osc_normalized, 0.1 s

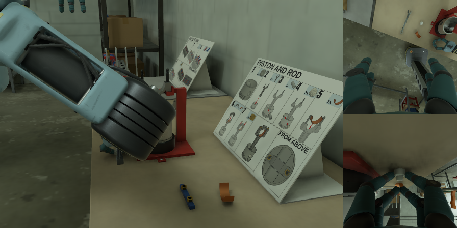R 391 53 28, 25 70 -67, -94 34 0, 19, tips 19 -18 131, 19 18 131, -19 7 131, -19 -7 131. L 377 346 421, 0 0 -100, 0 -100 0, 112, tips 19 66 131, 19 -66 131, -19 -66 131, -19 66 131. Base. Camera 76 -741 416, 51 80 -33, 84 -54 0

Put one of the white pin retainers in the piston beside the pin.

[0.000, 0.000, 0.000, 0.000, 0.000, 0.000, 0.92, 0.000, 0.018, -0.012, 0.000, -0.034, -0.013, 0.000, -0.029, -0.015, 0.000, 0.029, -0.015, 0.000, 0.000, 0.000, 0.000, 0.000, 0.000, -1.00, 0.000, 0.000, 0.000, 0.000, 0.000, 0.000, 0.000, 0.000, 0.000, 0.000, 0.000, 0.000, 0.000, 0.000, 0.000]
